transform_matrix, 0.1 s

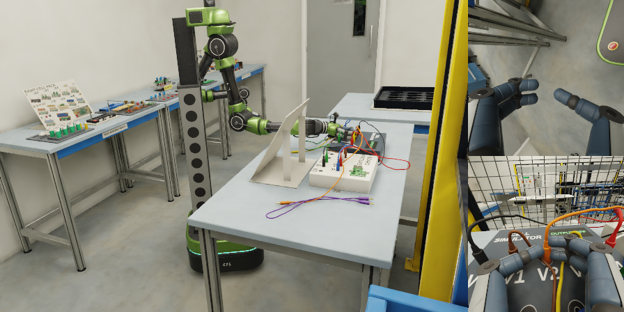R 664 -488 939, 83 -55 -14, -54 -84 5, 4, tips 0 -10 128, 12 10 130, -12 11 130. L 257 220 806, 55 0 -83, -83 1 -55, 21, tips 0 20 130, 12 -18 131, -12 -18 131. Base. Camera 46 -2091 1505, 2 93 -36, 100 -5 -7
right matrix: 0.144 -0.545 0.826 0.664 -0.032 -0.837 -0.546 -0.488 0.989 0.052 -0.138 0.939; gripper: 0.004; thumb: 0.000 -0.010 0.128; index: 0.012 0.010 0.130; middle: -0.012 0.011 0.130
left matrix: -0.005 -0.835 0.551 0.257 -1.000 0.006 0.000 0.220 -0.004 -0.551 -0.835 0.806; gripper: 0.021; thumb: 0.000 0.020 0.130; index: 0.012 -0.018 0.131; middle: -0.012 -0.018 0.131
base: 0.000 0.000 0.000

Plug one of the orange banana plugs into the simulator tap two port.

right matrix: 0.144 -0.545 0.826 0.664 -0.036 -0.837 -0.546 -0.489 0.989 0.049 -0.140 0.940; gripper: 0.000; thumb: 0.000 0.007 0.116; index: 0.012 -0.005 0.122; middle: -0.012 -0.004 0.122
left matrix: -0.005 -0.836 0.549 0.258 -1.000 0.007 0.001 0.219 -0.005 -0.549 -0.836 0.806; thumb: 0.000 0.019 0.130; index: 0.012 -0.019 0.131; middle: -0.012 -0.019 0.131
